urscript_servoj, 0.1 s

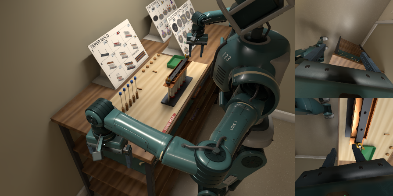R joints 104 102 -98 142 -88 95 -51, 248 -357 1047, 1 -1 -100, 100 3 1, 50. L joints 105 72 -95 89 -85 99 -77, 451 449 1108, 0 0 -100, 100 -8 0, 110. Torso joints 463. Base. Camera 202 854 1742, 21 -73 -65, -97 -23 -5
servoj([1.8127, 1.7731, -1.7135, 2.4859, -1.5341, 1.6667, -0.8827]) # right
rq_move(140) # right
servoj([1.8334, 1.2520, -1.6616, 1.5489, -1.4920, 1.7322, -1.3474]) # left
rq_move(0) # left
set_torso([0.463])
set_base([0.000, 0.000, 0.0000])

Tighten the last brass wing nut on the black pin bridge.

servoj([1.8036, 1.7055, -1.7155, 2.4831, -1.5230, 1.6423, -0.9146]) # right
servoj([1.8330, 1.2508, -1.6620, 1.5478, -1.4921, 1.7317, -1.3474]) # left
set_base([0.000, 0.000, 0.0004])
